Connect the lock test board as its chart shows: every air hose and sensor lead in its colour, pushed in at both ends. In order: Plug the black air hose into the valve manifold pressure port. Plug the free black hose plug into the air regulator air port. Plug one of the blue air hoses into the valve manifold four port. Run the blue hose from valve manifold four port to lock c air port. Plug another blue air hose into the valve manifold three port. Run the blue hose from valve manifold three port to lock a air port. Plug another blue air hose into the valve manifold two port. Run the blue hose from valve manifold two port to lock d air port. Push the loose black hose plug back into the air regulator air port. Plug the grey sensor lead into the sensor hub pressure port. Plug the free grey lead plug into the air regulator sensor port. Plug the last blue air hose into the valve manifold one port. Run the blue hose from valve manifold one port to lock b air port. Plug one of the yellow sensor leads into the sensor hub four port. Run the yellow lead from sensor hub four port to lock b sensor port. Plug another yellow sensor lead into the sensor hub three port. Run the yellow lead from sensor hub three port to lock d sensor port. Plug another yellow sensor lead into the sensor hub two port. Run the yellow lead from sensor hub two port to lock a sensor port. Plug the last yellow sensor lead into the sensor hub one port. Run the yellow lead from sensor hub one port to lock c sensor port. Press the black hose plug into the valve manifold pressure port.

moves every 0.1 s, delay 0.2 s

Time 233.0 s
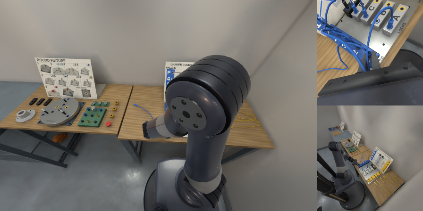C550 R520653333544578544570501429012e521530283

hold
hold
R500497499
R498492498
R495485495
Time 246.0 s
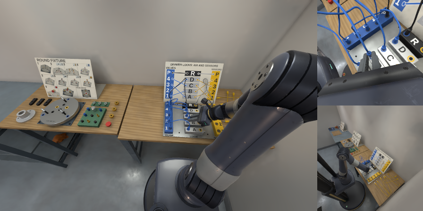C550 R549645345438574526539500592012e560531289

hold
R500500500
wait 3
R500502499
R501505499501500501500
R501507500
R501508500501500501500
R501508500
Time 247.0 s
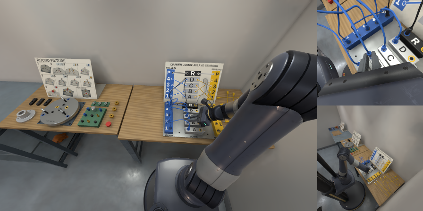C550 R549647345438574527539500592012e562532291

R501507499
R500506500
R500505500
hold
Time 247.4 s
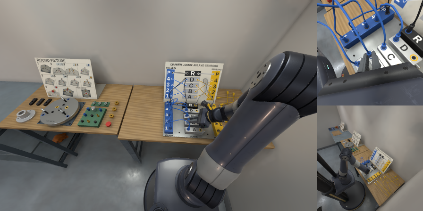C550 R549649345437573527539500592012e564533293

R500502499
hold
hold
R500506499
R500510499
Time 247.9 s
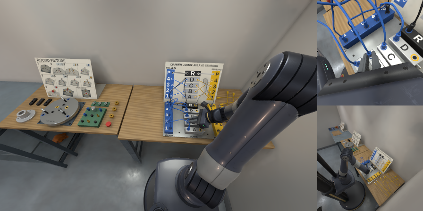C550 R549650345437573528540499592012e564533294

R500511499
R500513499
R500510499
R500508499
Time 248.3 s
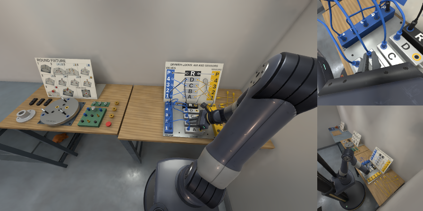C550 R549652345436572528539499592012e566535297

R500505499
R500502499
R500501499
hold
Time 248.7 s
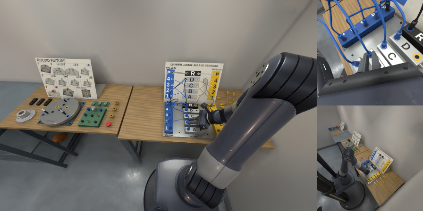C550 R549652345437572528540500592012e566535296

hold
R500501499499500500510
R500501499499500500508
hold
hold
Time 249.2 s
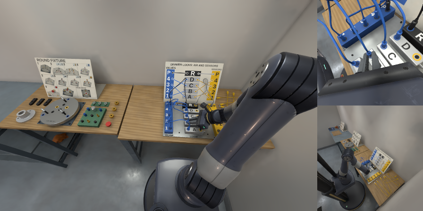C550 R549653344437572527540500592020e566535296

R501496499
R504491498
R508483497500500499500
R514474495500501499500
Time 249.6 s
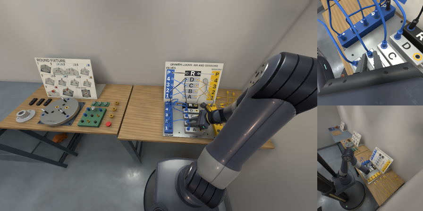C550 R550652344437573527540500592020e565534294

R523468493499504499500
R532466492499507498500
R536469494498512496500
R537474496496517494500
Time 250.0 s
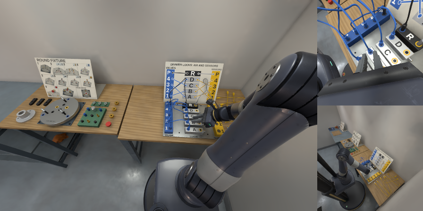C550 R560638342440574530545500589020e560529283

R533480500494522493510
R527486504493527492500
R523489506492529492500
R520490506491529492500
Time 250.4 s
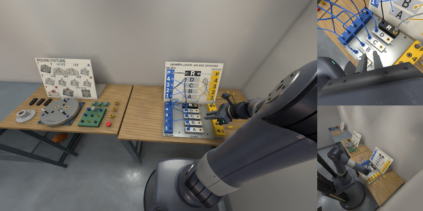C550 R573629341456581539567501574025e552526272

R520491507491528494500
R518491507491527495500
R518492506491526496500
R517492505491525498500
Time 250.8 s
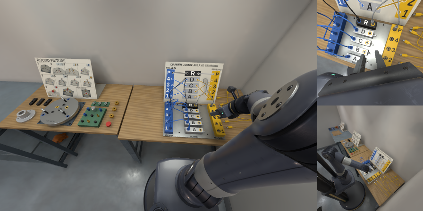C550 R582625344482590540592501540030e547525267

R517493506490526499500
R517494508490527500500
R515497509490528501500
R513500510489529502500
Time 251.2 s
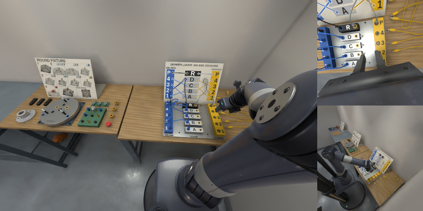C550 R589622347499596529600500501030e548525269

R511502512489530503500
R510504512489530504500
R510505512490530506500
R510504512491529507500
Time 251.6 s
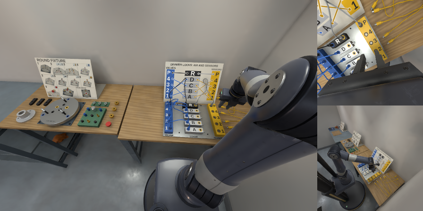C550 R594622352505599512591500459030e554527281

R511504512492530508500
R510504512493530508500
R511505513493531510500
R511505513494533512500
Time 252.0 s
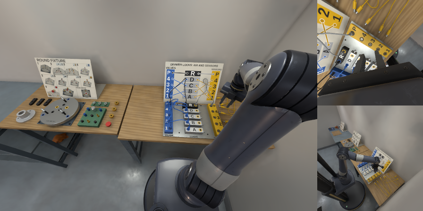C550 R599624358494600496559500419030e562533293

R511505513496534512500
R511505513498533512500
R509504511499527511500
R506503507500519507500
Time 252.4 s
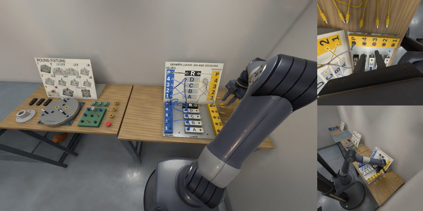C550 R603626363476597495519500402030e573540302

R503501504501511504500
hold
hold
hold
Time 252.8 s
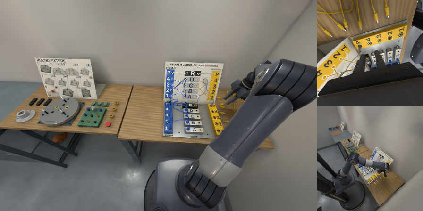C550 R606627366466594502494500400030e577542303

hold
hold
B500496500
B500485500
B500470500
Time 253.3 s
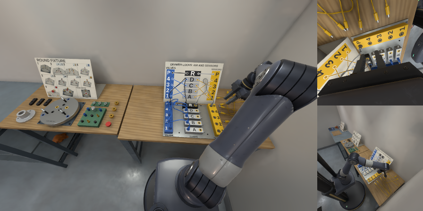C550 R606627366466594502494500400030e577542303

B500456501
B499447501
B499445500
B500447500
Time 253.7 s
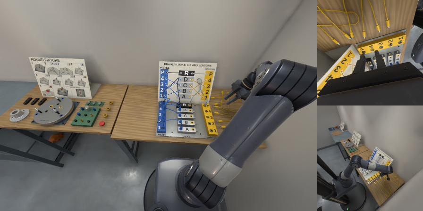C550 R606627366466594502494500400030e577542303

B500455501
B500466501
B500481500
hold
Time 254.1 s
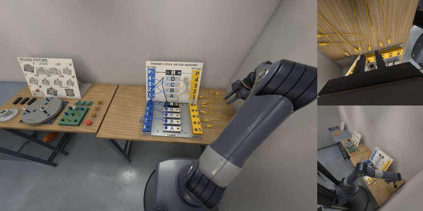C550 R605628367466594502494500400030e576542303

hold
hold
hold
R498502498500499497500
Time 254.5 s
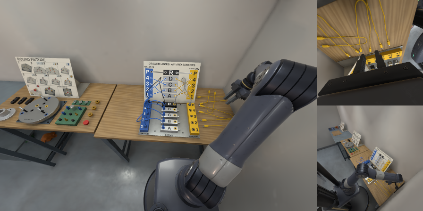C550 R606627366466594502494501400030e577542303

R495505497500499493500
R491511494499498489500
R487516490499497487500
R481520486500496490500
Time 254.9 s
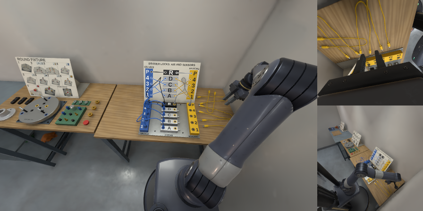C550 R604630365475597501496500400030e573540302

R476521482500496496500
R476519482500496506500
R479515484500496515500
R485513488499498520500
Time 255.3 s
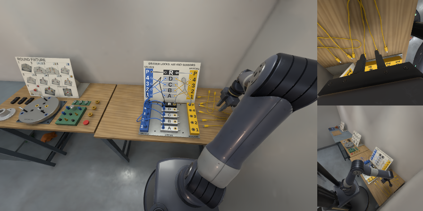C550 R594639358480598500502500400030e568536298

R490511492499498522500
R494511496499499522500
R496511497499499520500
R498510498499499517500
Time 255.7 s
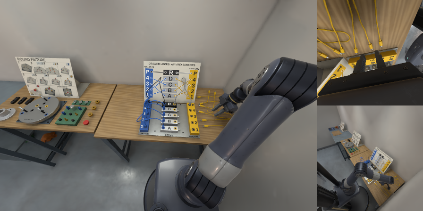C550 R589644355451587497505500400030e577542303

R498508498500500515500
R498506498500500511500
R499504499500500507500
hold
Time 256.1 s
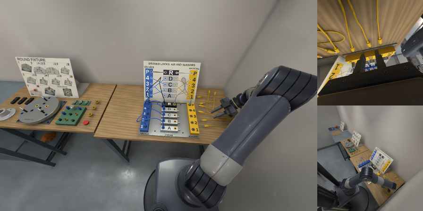C550 R589648354433574496506500400030e585550308

R500500499500500501500
hold
hold
hold
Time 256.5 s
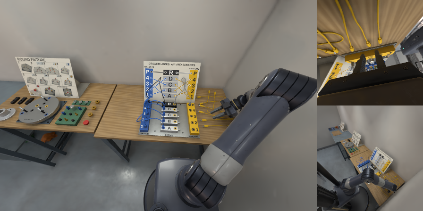C550 R589649354430572496506500400030e587551309

R496503499500500500496
R492508499500499500500
R487514499
R483518499500499500500
R484518499500499500500
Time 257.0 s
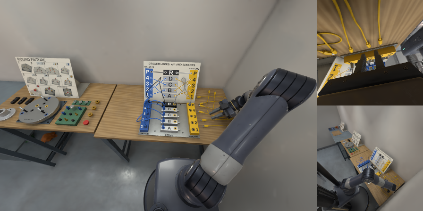C550 R586652354430572495507500400026e586552310

R488516500
R493514499500499499500
R496512499
R497509499500500500500
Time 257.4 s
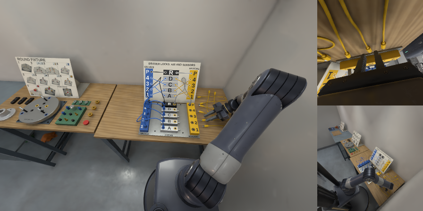C550 R580660354431572494508500400026e586554313

R498506499
hold
hold
R500499500500500500474
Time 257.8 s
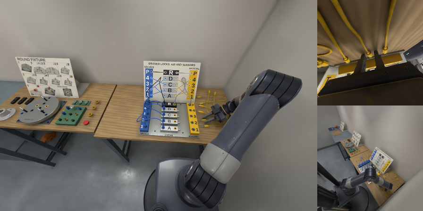C550 R580663354431572494508500400026e586556314

hold
hold
hold
hold
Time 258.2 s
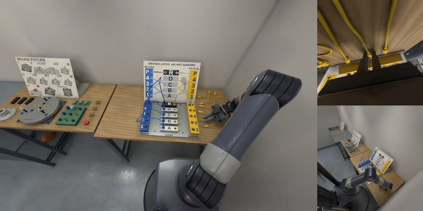C550 R580663354431572494508500400013e586556314

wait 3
R499496499
R499490499
R500481499500499499500
R500473500500499498500
R499466500501498496500
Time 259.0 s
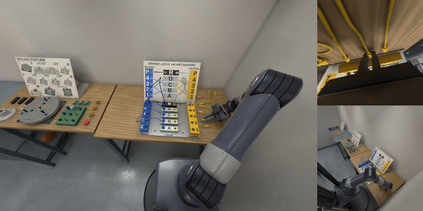C550 R579659354431572494509500400013e585553313

R498461500501497495500
R498458501501497494500
R498458501501496493500
R497456502501495492500
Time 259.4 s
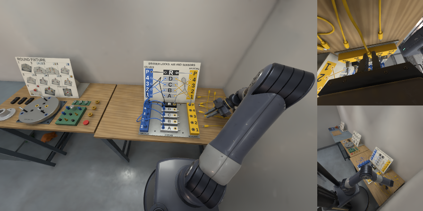C550 R579645354436576493512500401013e577544306

R496455502501494491500
R495454503502493489500
R494454504503492486500
R492457506504490484500
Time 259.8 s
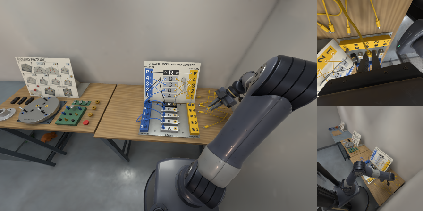C550 R578625355447584490520500402013e566535297

R490461507505489482500
R489469509507487479500
R487477510510485477500
R485487511512485476500
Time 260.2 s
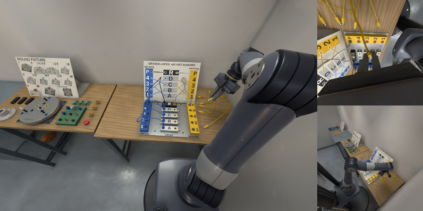C550 R574608358472596490535500406013e554529288

R485494511513485476500
R485500511514485477500
R485505511515485479500
R486510510516485481500
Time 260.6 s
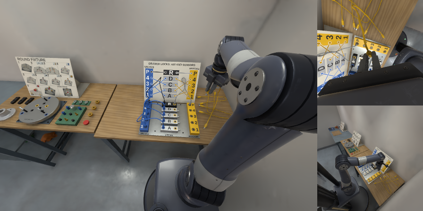C550 R568603363509599506555500417013e546526277

R488514509517485482500
R490516508517486484500
R491516506516488486500
R493516505514489488500
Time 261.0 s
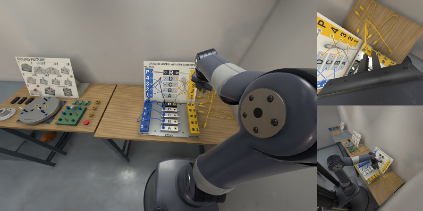C550 R561609368534586538574500433013e543525268

R494518503512490490500
R496523502509493494500
R498530501506496497500
R499536500
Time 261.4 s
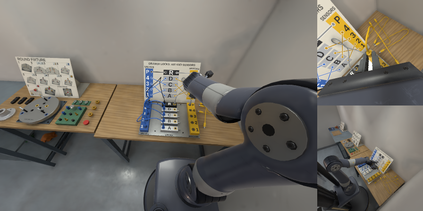C550 R559617370539572557583500444013e542525268

R499539499501499500500
R500537499
R501534499
R501529498
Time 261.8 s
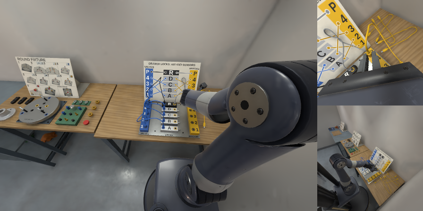C550 R558632369539570560584500445013e541527281

R500524498500500500500
R500518498
R501511499
R501504499
